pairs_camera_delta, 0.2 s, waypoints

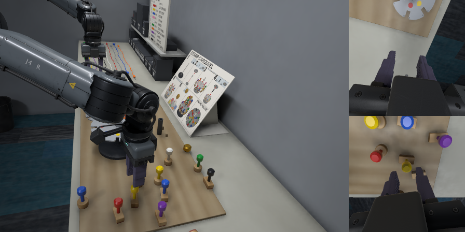R -99 153 598, -11 87 48, 50 46 -73, 33. L -356 -196 1046, -11 87 47, -91 10 -39, 42. Base. Camera 537, 11 -87 -48

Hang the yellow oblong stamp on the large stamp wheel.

R: position x=-1 y=+10 z=+7 rotation rx=+0.0 ry=+0.0 rz=+0.0 | base forward=+0 left=+0 turn_left=+0.0
